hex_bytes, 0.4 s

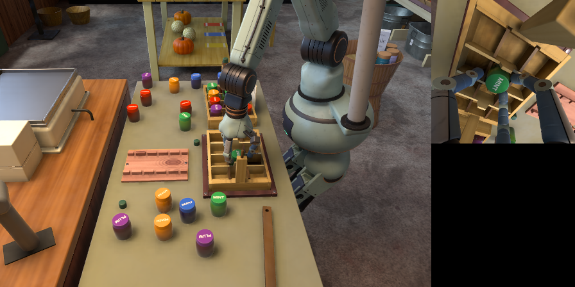R 64 651 762, 1 100 1, -100 1 -4, 47, tips 0 -47 146, 20 12 147, -20 12 147. Base. Camera 715, 1 63 78, 100 -1 0

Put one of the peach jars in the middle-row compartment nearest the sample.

800800800800800800A1F80083E80881F8108007E1810800800800800
